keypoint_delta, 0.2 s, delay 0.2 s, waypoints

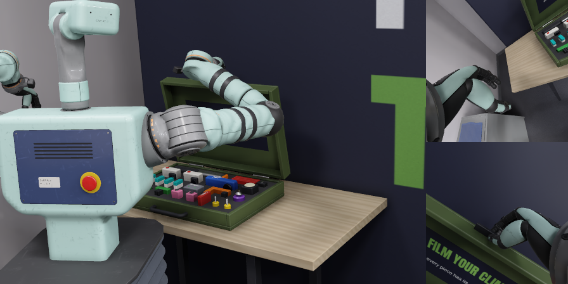R -16 415 2067, 7 78 63, 49 -58 66, 3, tips 14 32 103, 17 48 105, 4 48 104. L -568 470 1928, 0 100 0, -19 0 -98, 44, tips 13 -11 105, 18 -68 106, 3 -68 106. Base. Camera 780, -2 29 96, 100 6 0

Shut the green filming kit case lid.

R438538414528465537520463527t500516494i500485494m500494497 L501500500498500495499500504t500500500i500500500m500500500 B500500500
